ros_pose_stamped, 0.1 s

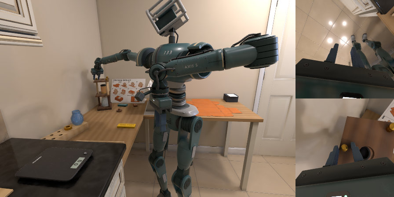R 213 -891 324, 0 -58 -81, -100 1 0, 36. L 371 272 271, -1 0 -100, -35 -94 0, 37. Base. Camera 727 672 536, -58 -77 -28, -79 61 -3
right_pose: {position: {x: 0.2131, y: -0.8910, z: 0.3236}, orientation: {x: 0.670, y: -0.676, z: 0.216, w: 0.216}}
right_gripper: {position: 0.0356}
left_pose: {position: {x: 0.3705, y: 0.2721, z: 0.2711}, orientation: {x: -0.985, y: 0.175, z: 0.004, w: 0.002}}
left_gripper: {position: 0.0369}
base: {forward: 0.0000, left: 0.0000, turn_left: 0.000}

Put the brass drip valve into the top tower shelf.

right_pose: {position: {x: 0.2125, y: -0.8902, z: 0.3366}, orientation: {x: 0.670, y: -0.676, z: 0.216, w: 0.216}}
left_pose: {position: {x: 0.3707, y: 0.2722, z: 0.2710}, orientation: {x: -0.985, y: 0.175, z: 0.004, w: 0.002}}
base: {forward: 0.0000, left: -0.0002, turn_left: 0.000}
